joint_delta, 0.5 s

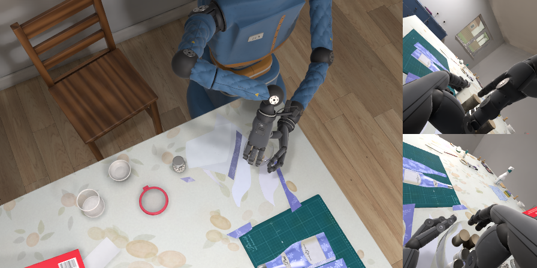R joints -40 142 56 102 78 -86 108, 626 -292 170, 2 -2 -100, 64 -77 2, 96, tips 18 -12 122, 29 101 124, 6 102 124, -17 94 121. L joints 64 -12 -58 65 -162 12 -73, 626 -283 143, -4 -100 0, -100 4 0, 96, tips 17 28 115, 30 -111 121, 6 -116 119, -19 -116 116. Torso joints 191. Camera 1107 -733 1640, -39 17 -91, 45 90 -2

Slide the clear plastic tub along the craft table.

R508466485504486513473486t499519504i500490502m500493500r500498499 L491633496652571539490500t500496502i501496497m500500500r500500500
